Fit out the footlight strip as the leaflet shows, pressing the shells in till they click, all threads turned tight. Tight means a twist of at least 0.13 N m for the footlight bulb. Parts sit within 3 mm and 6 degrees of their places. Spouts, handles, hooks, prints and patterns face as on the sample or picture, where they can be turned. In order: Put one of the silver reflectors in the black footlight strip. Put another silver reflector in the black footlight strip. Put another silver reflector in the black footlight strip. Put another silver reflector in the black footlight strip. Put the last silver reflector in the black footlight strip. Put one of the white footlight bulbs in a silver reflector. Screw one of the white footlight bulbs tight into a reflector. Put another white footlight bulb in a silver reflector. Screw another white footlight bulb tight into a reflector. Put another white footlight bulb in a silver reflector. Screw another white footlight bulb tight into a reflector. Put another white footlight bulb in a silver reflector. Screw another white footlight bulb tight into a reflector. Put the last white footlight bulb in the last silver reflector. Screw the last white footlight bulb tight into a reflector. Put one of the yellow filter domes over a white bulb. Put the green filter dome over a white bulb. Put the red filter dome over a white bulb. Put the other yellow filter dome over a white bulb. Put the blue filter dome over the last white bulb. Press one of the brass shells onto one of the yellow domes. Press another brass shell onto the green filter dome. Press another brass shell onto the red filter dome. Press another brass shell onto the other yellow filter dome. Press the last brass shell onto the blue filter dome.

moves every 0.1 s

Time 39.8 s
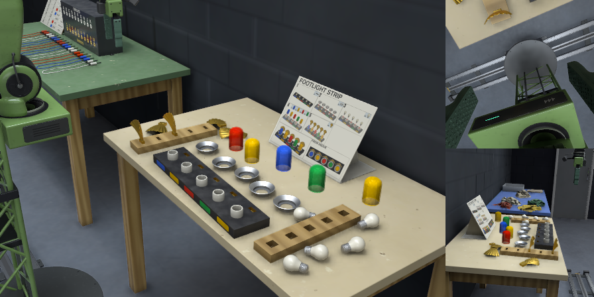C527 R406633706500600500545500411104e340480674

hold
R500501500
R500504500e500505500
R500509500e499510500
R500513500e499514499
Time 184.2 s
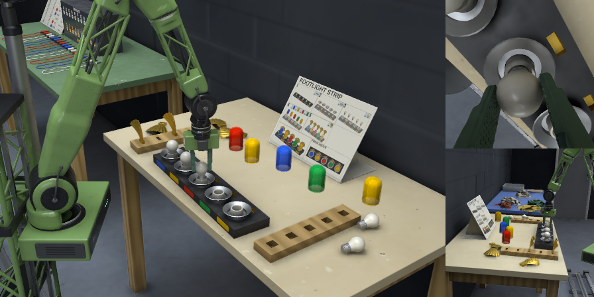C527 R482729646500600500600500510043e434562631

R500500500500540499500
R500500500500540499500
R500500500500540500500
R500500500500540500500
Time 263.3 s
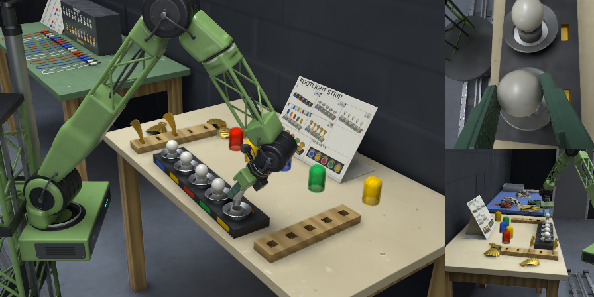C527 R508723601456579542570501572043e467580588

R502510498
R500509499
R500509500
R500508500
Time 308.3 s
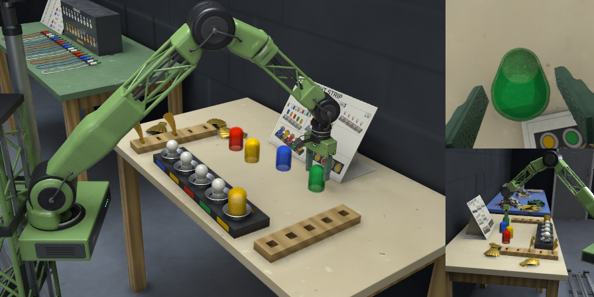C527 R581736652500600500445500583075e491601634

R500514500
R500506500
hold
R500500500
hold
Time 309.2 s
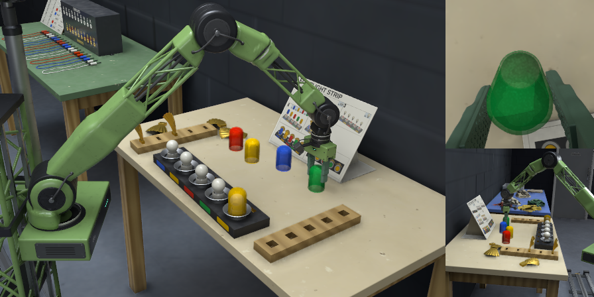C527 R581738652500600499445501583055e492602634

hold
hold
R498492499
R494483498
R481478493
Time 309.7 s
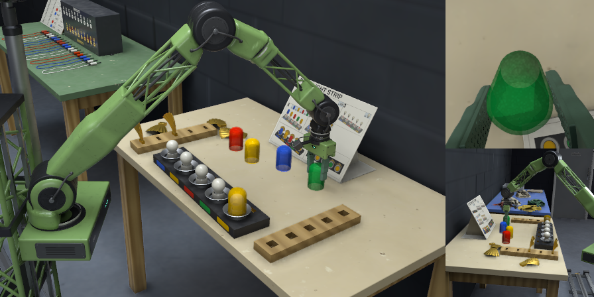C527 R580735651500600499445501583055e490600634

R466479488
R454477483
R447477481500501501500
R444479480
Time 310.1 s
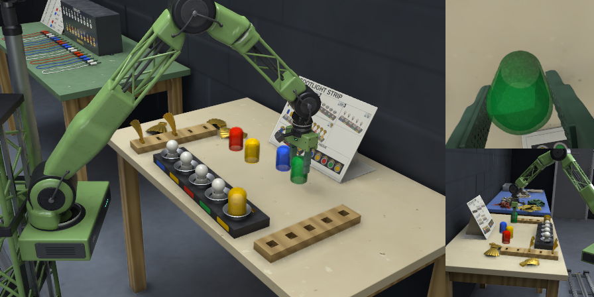C527 R564726646501600499445501583055e475586629

R443479480500501501500
R443479480
R443479479500501500500
R443480479
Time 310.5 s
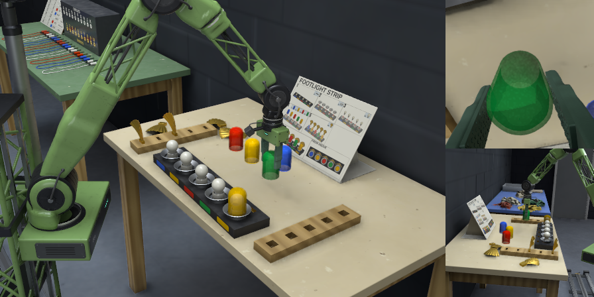C527 R539717637500600500446501584055e455571623

R443480479500501501500
R443480480
R443480480500501501500
R447482481
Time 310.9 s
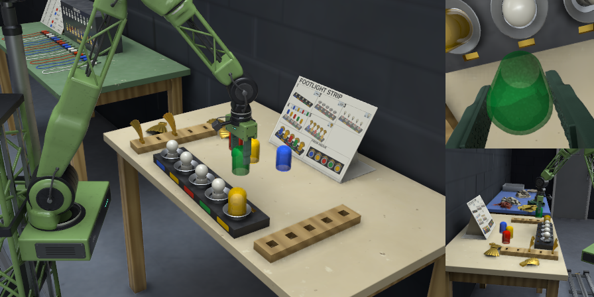C527 R511708627501600500447501585055e432560617

R455487484500501501500
R469495489
R484501494
R495503498
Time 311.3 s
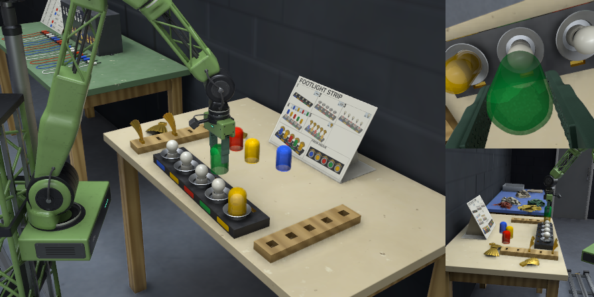C527 R497705622500600500448500585055e420555614

hold
R500500500
hold
R500501500
R500511501
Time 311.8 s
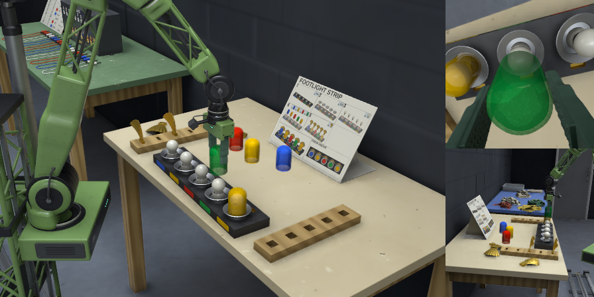C527 R496705622500600500448500585055e420555614

R499523501
R500531501
R500533500
R500532500
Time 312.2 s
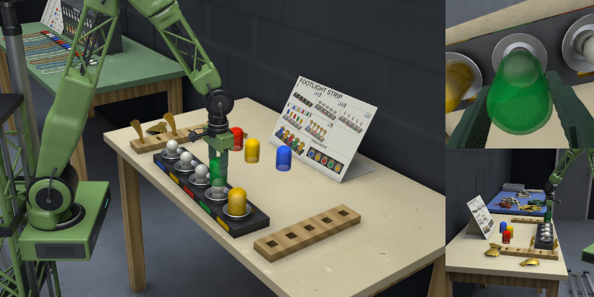C527 R496716623500600500448500585055e431559616

R499528500
R500520500
R500514500
R500510500
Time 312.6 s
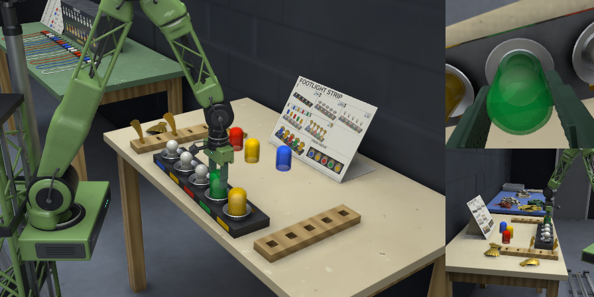C527 R496727623500600500448500585055e440563617

R500508500
R500505500
hold
hold
hold
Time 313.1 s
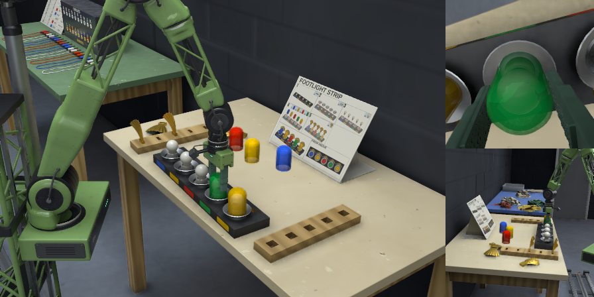C527 R496730623500600500448500585055e443564617

hold
hold
R500499500
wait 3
R500500500500500500520
hold
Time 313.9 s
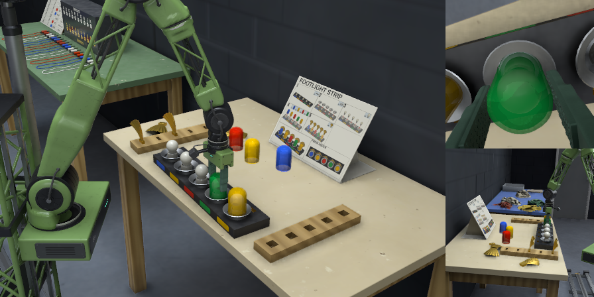C527 R496730623500600500448500585061e442564617

hold
hold
hold
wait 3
R500489500
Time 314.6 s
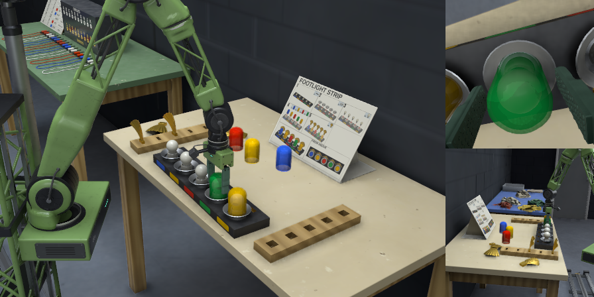C527 R496730623500600500448500585075e442564617

R500477500
R499468500
R500466500
R500469500
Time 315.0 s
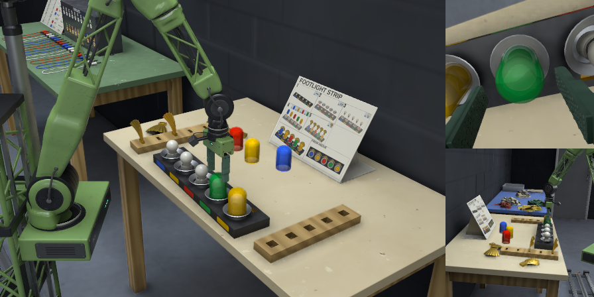C527 R496717623500600500448500585075e430559616

R500477500
R500488500
hold
hold
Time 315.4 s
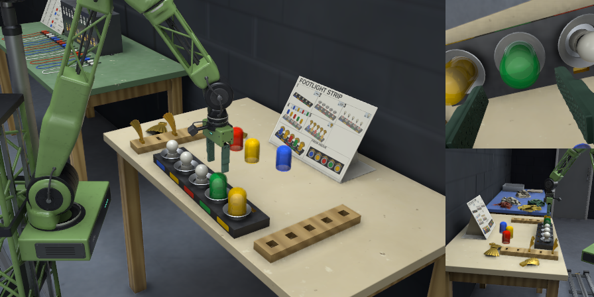C527 R496710623500600500448500585075e424557615

hold
B500501500
B498504499
B493509498
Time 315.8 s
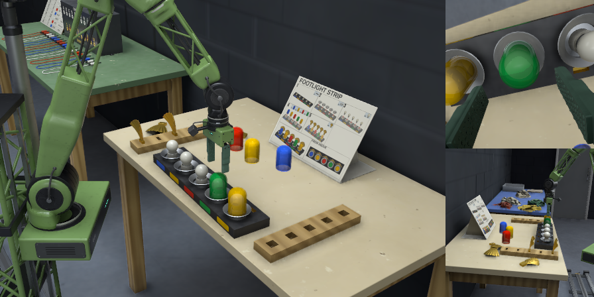C527 R496711623500600500448500586075e424557616

B489515497
B485522495
B481528493
B477534492
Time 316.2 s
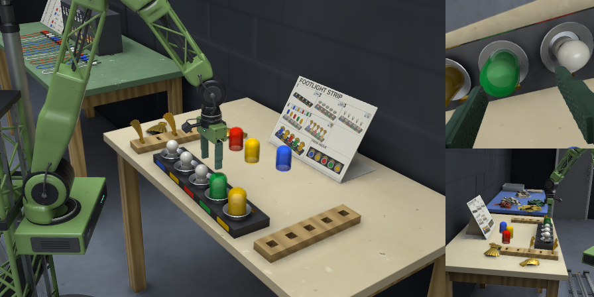C527 R491711629500600500449500586075e418557623

B473538491
B470542490
B467547489
B464550489
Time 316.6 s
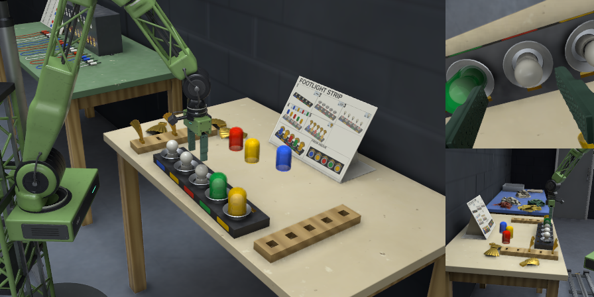C527 R478711644500600500452500588075e406557640

B461552488
B459553487
B457555487
B457555487
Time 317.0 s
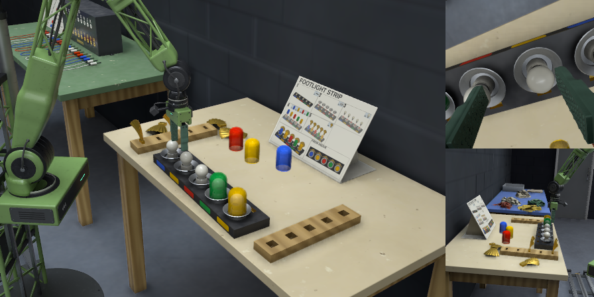C527 R461711663500600500455500590075e389557662

B456555487
B456553487
B456552487
B458549488
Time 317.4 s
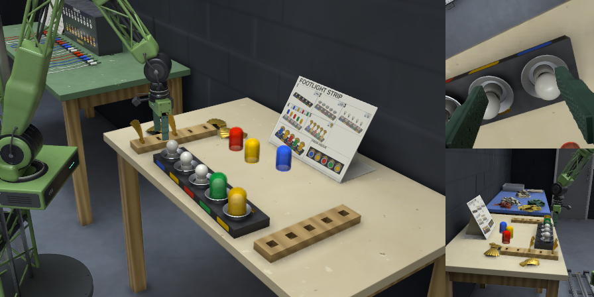C527 R444711683500600500459500591075e372557685

B460546488
B462543489
B464539490
B468534491
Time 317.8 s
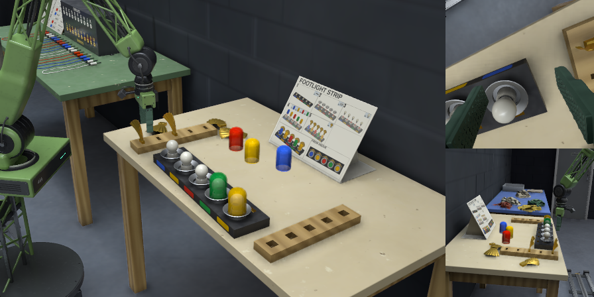C527 R429711700500600500462500593075e357557703

B473529492
B477524494
B481520495
B486514496
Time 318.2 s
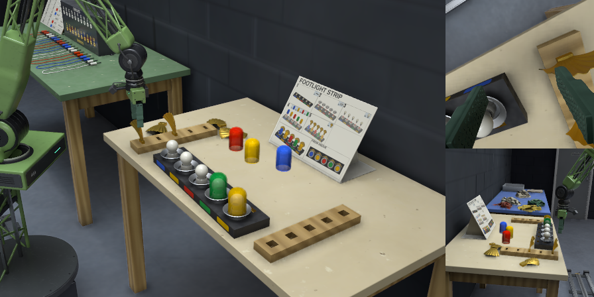C527 R420711710500600500464500593075e349557715

B492508498
hold
hold
hold
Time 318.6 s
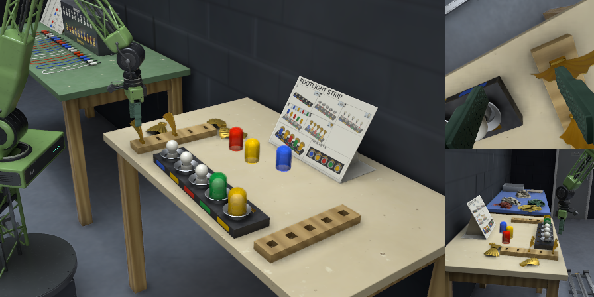C527 R419711711500600500464500593075e347557717

hold
hold
R502500500
R514502503500499500500
